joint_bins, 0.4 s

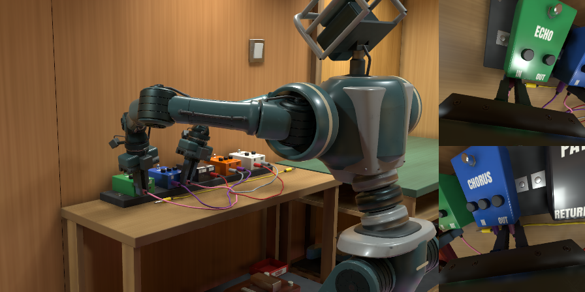R joints 91 -2 -101 58 -80 63 -121, 552 109 49, 11 29 -95, 0 -96 -30, 12. L joints 101 48 -114 81 -73 65 -152, 552 280 49, 10 -19 -98, 0 -98 19, 12. Torso joints 366. Base. Camera -711 1244 465, 69 -70 -18, -71 -70 1

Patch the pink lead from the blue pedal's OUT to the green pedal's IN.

127 127 129 125 129 129 126 54 127 127 128 125 129 129 127 63 128 128 128 128
